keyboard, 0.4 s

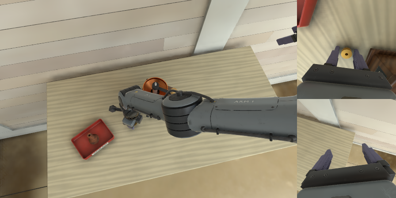R 619 689 612, -25 87 42, 79 -6 61, 94. L -75 940 289, 0 100 0, 42 0 91, 44. Base. Camera 955, 0 92 40, 100 0 0

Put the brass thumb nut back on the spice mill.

L> x40
